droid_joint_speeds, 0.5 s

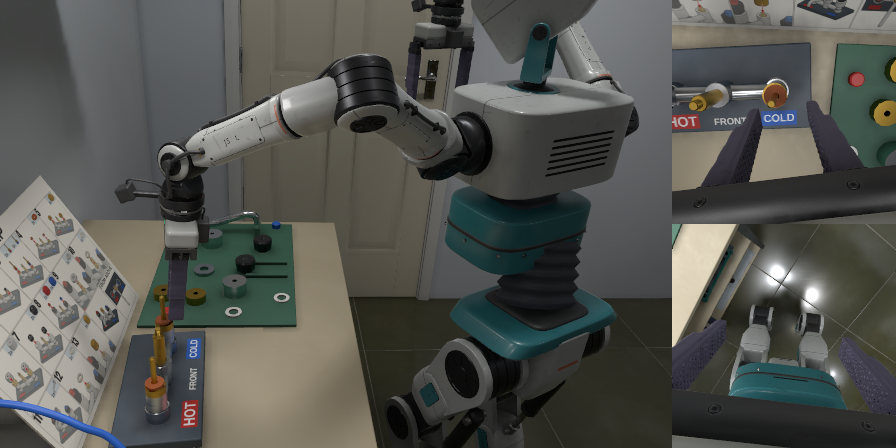R joints 133 6 -86 90 -47 98 -92, 302 40 362, 0 0 -100, 0 -100 0, 128. L joints 40 131 -78 96 116 -57 39, 137 698 111, 3 11 -99, 97 -25 0, 52. Torso joints 331. Base. Camera -692 910 685, 76 -48 -45, -51 -86 6

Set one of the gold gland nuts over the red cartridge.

[0.00, 0.00, 0.00, 0.01, 0.00, -0.01, 0.00, 0.00, 0.20, -0.21, 0.15, 0.11, -0.15, -0.23, -1.50, 0.60, 0.003, 0.000, 0.000, 0.000]
